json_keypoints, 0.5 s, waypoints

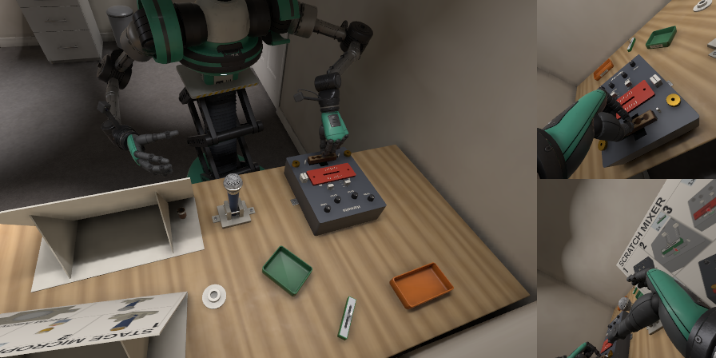R 393 -299 213, 45 88 16, 89 -46 0, 96, tips 15 -12 123, 21 106 124, 4 106 125, -13 107 122, -28 104 102. L 505 161 112, 1 0 -100, -98 17 -1, 0, tips 15 -41 124, 16 -54 126, 7 -45 63, -10 -43 56, -22 -42 51. Base. Camera 983 -368 744, -54 36 -76, 48 88 8
{"right": {"points": [338.9, -404.1, 193.3, 341.7, -272.3, 212.4, 444.7, -325.5, 212.9], "thumb": [14.9, -12.0, 123.1], "index": [21.1, 105.6, 124.2], "middle": [3.9, 106.3, 125.3], "ring": [-12.6, 106.7, 121.6], "little": [-28.1, 104.4, 102.2]}, "left": {"points": [503.3, 161.0, 231.8, 494.7, 162.3, 111.7, 514.4, 158.8, 111.9], "thumb": [14.9, -40.8, 124.2], "index": [16.4, -53.6, 125.5], "middle": [6.6, -45.0, 62.9], "ring": [-10.0, -43.1, 55.7], "little": [-22.1, -41.9, 50.5]}, "base": [0.0, 0.0, 0.000]}

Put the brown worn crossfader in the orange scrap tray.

{"right": {"points": [338.8, -404.2, 193.2, 341.6, -272.3, 212.4, 444.6, -325.6, 212.9]}, "left": {"points": [490.9, 194.2, 271.1, 485.2, 195.5, 150.8, 505.0, 192.7, 151.5], "thumb": [17.6, -54.4, 118.8], "index": [19.3, -38.6, 119.5], "middle": [6.6, -44.9, 62.7], "ring": [-10.1, -43.3, 55.5], "little": [-21.4, -41.1, 51.2]}, "base": [0.1, 0.1, 0.000]}
